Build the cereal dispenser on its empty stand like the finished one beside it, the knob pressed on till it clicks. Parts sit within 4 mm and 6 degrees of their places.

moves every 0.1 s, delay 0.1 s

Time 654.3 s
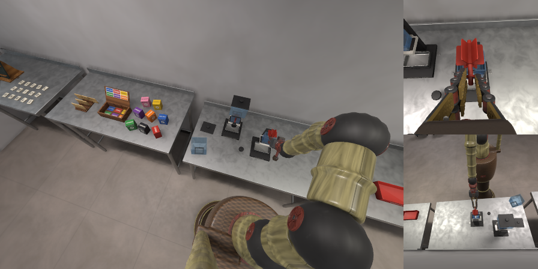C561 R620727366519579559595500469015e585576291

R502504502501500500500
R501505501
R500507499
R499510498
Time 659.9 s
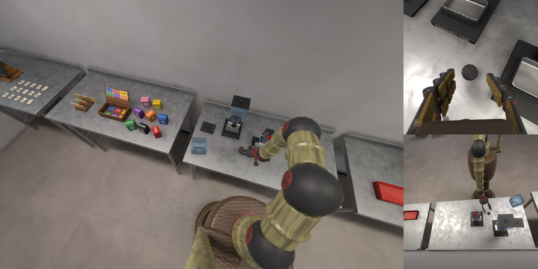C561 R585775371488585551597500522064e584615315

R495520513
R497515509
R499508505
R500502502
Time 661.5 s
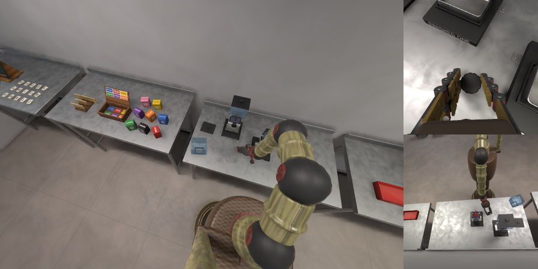C561 R583784377488585551597500522040e582623318

R500498498500500500490
R500493498
R501485498501499500500
R503476495504497499500
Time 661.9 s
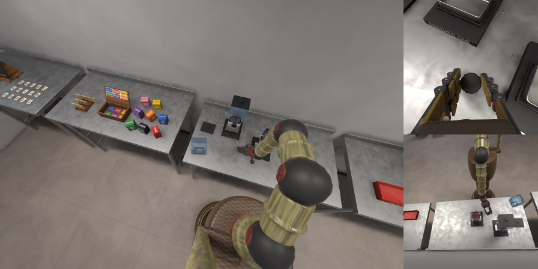C561 R583782377488585551597500523040e582620317

R506471490508494498500e508484485
R510471485514488495500e515491477
R513475482519484492500
R514480481523483490500
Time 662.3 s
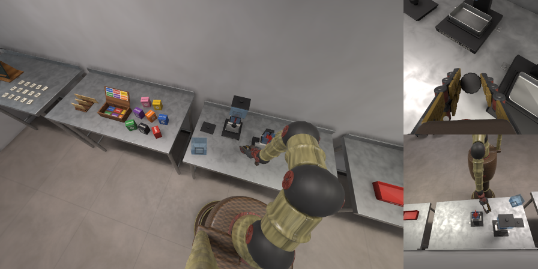C561 R588769371485573567591483539039e588615308

R514482482524484489500
R515484482525485487500
R515485481525486486500
R515486480525488485500
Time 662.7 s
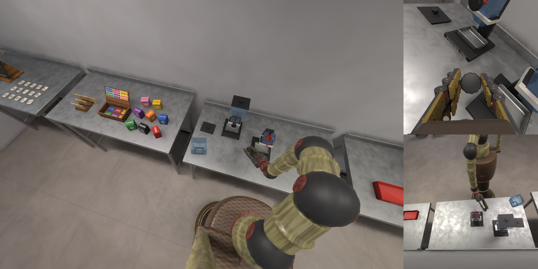C561 R593764364481552583577456546039e599623297

R516486480526489484500
R517487480526491483500
R518487480526493483500
R518488481526495483500
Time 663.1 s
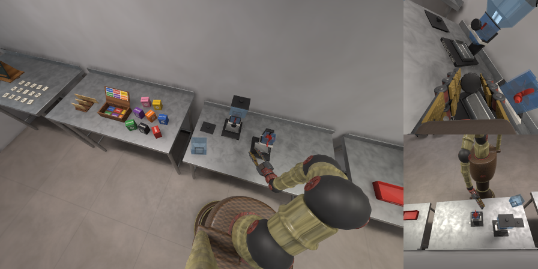C561 R600758356478524594556424533039e609637285

R519489482526496482500
R521489483525498482500
R523489486523500483500
R523490495518501487500
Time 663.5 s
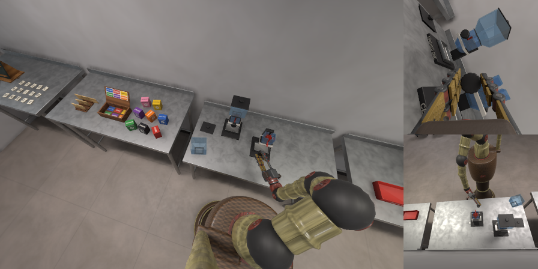C561 R609754349477495597532405503039e614653275

R520492504512501492500
R513495510506501496500
R507497511
R502498506
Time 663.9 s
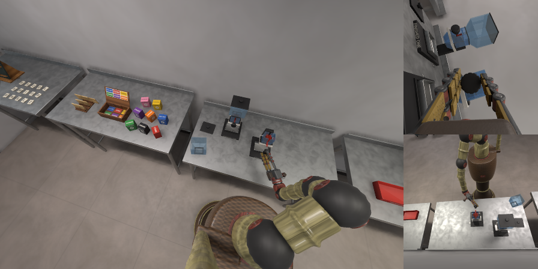C561 R615752352477486596525404492039e615659275

hold
R499498499
hold
hold
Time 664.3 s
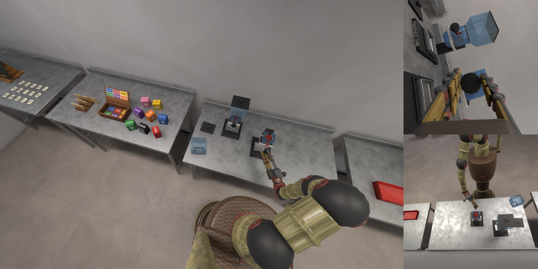C561 R616752353477486596525404492039e615659275

hold
R498499500
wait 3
R499497500
R499496502
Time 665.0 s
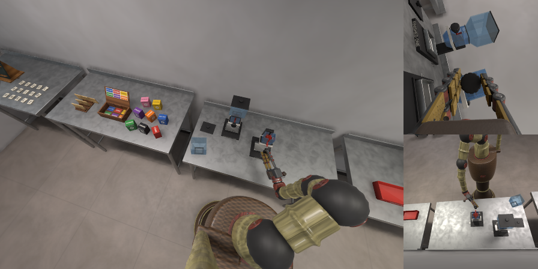C561 R616752353477486596525404492039e615659275

R500495505
R501495506501501500500
R501496506
R500497506
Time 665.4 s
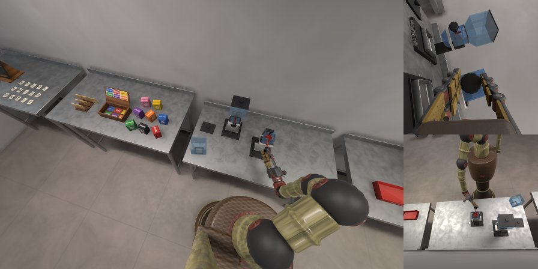C561 R616751355478485596525404491039e614658277

R501498506
R501498505
R500499504
R500499503
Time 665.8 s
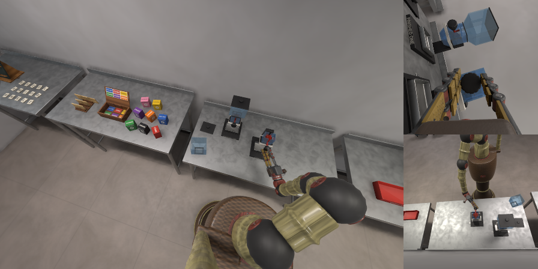C561 R617751358478485596525404491039e614658278

R500499503
R500499504
hold
hold
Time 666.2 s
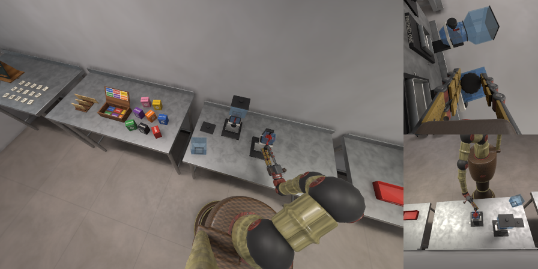C561 R618751360478485596525404491039e614659279

hold
hold
hold
R500498502
R501498505
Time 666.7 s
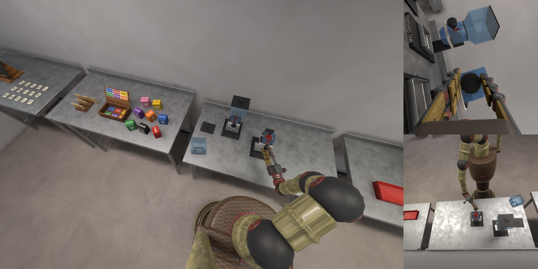C561 R618751360478485596525404491039e614659279

R501498507
R501499507
R502498510
R503498512
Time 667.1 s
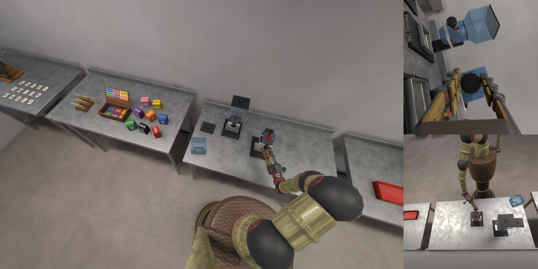C561 R618751363478485596525404491039e614660282

R503498513
R503498514500500499500
hold
hold
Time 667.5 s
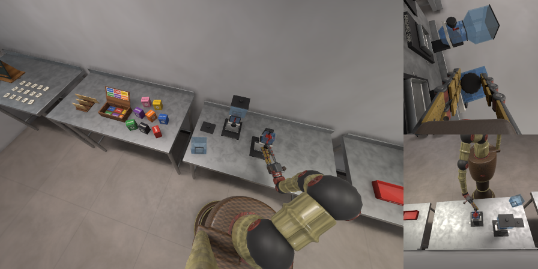C561 R619751364478485596526404491039e614660284

R502499511
R501499508
R500499504
R499499500
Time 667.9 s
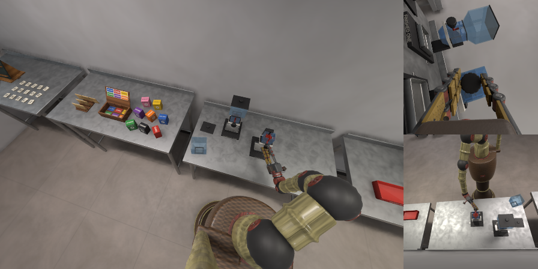C561 R618751362478485596525404490039e614660282

R498498498
R497498495
R497498494
R497498495499500500500
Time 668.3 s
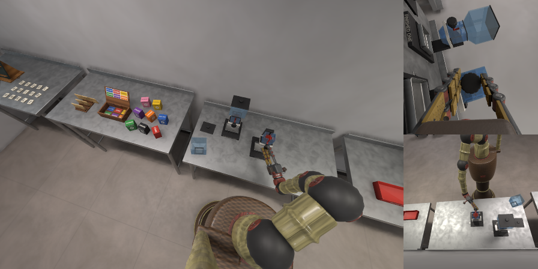C561 R618751360478485596525404490039e614659279

hold
hold
hold
R500499500
R501499501
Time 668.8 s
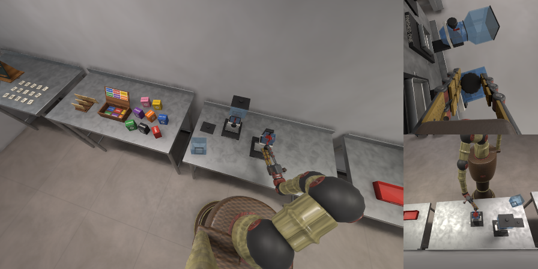C561 R618751360478485596525403491039e614659279

hold
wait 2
R499499500499500500540
R499499500499500501540
R499499500499500501540
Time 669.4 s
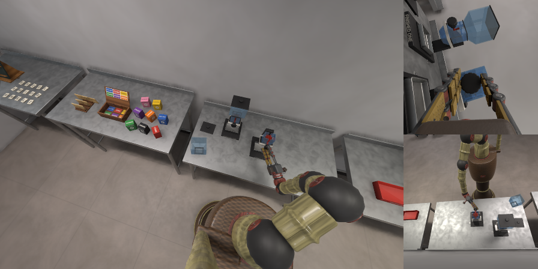C561 R618751360477485596525403491039e614659280

R498499500499500500540
R498499500499500500540
R499498499499500500540
R499498499500500500540
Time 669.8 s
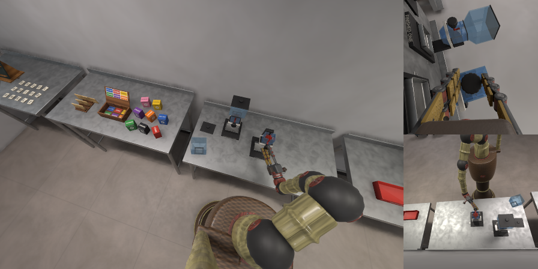C561 R618751360478486596525404491050e614659279

R499498498500500500540
R500499494500500500540
R501499488500500499540
R500500479500500500540e503503486
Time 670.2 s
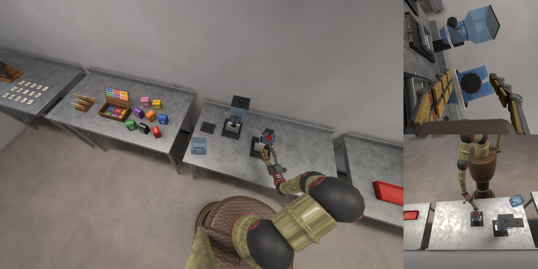C561 R619751359478486596525404492085e615659278

R497499473499499501538
R487496476497496502500
R476493484495493504500
R465490495491490507500
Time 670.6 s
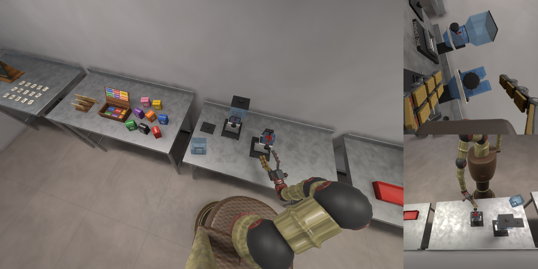C561 R615752349474488596528404496120e616655273

R457488502487486510500
R456487507483483511500
R457488509480481511500
R458489511479481510500
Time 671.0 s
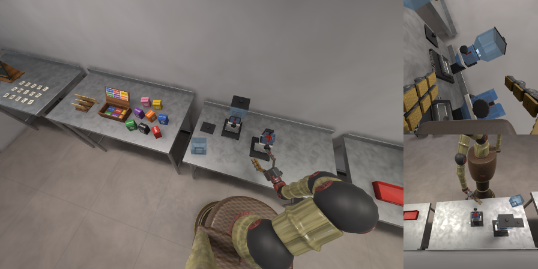C561 R598747350456503590540411523128e614640279

R457490512478482509500
R456490514476483507500
R455490515475484505500
R455490516475484503500
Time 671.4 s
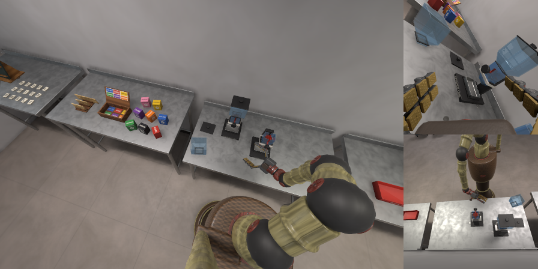C561 R580744356434524571540431560128e606623291

R454491517474485501500
R453493518474486498500e464472532
R451494519474487496500
R450496519474489493500
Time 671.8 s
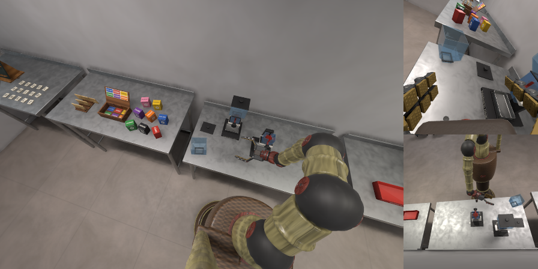C561 R561742363422546542525461589128e592610304

R449499519475490491500
R449503520479491490500
R450507518483493490500
R457512513489496492500
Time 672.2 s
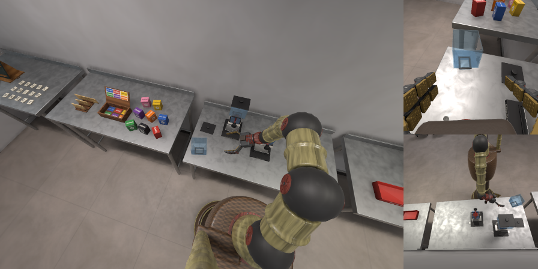C561 R539743372425565511508493599128e573605317

R467515508494499495500
R480513503498500498500
R490508501
R497503499
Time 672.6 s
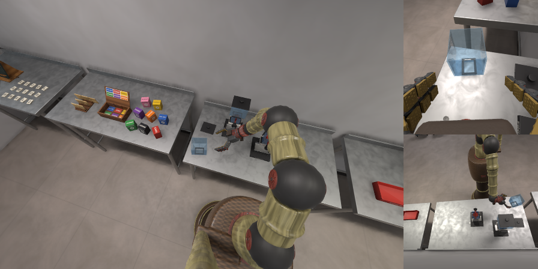C561 R527749375430571503505501600128e566608321

hold
hold
hold
hold
R501498499
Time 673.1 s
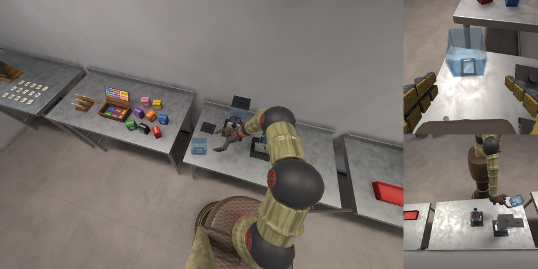C561 R526750375430571504506500600128e566609322

R502497498
hold
hold
hold
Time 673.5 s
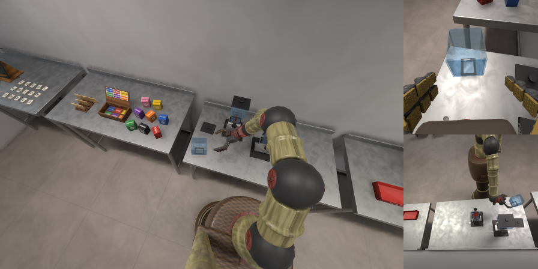C561 R526750375430571504506500600128e566608322

R498501498
R495505496
R490510494500499501500
R485514493
R480519495
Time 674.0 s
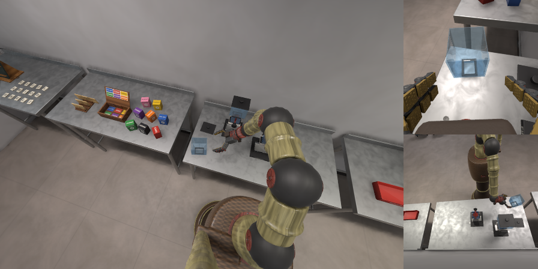C561 R521755374429570503505501600128e563612323

R476522498
R474525499
R473525500
R477522499
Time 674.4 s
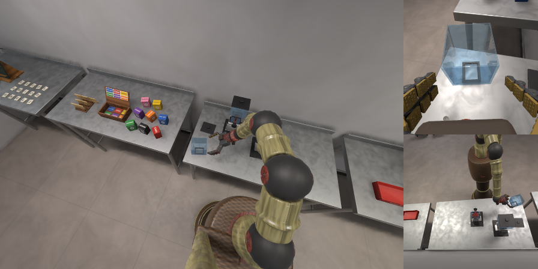C561 R512764374429570503504501600128e557622326

R481517499501500500500
R487511499
R493506499
R498501499e498509499
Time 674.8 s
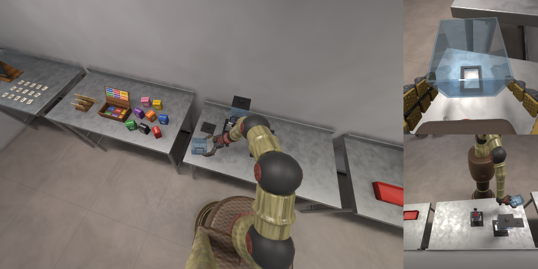C561 R505772373429570503504500600128e553628327

hold
R500498498
hold
R500498499500500500471
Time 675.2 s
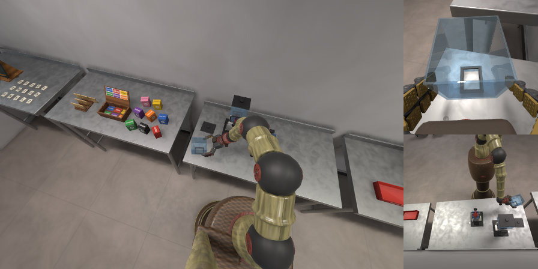C561 R504771374429570503504500600128e552627326

hold
hold
hold
hold
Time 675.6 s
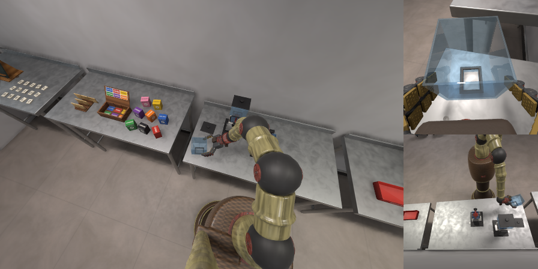C561 R504771374429570503504500600119e552627326

hold
hold
hold
hold
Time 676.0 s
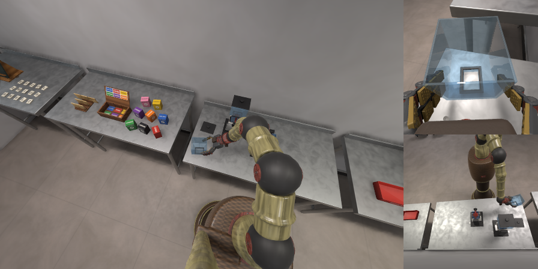C561 R504771374429570503504500600104e552627326

R501493499500500500494
R501486499
R503473499
R508462497
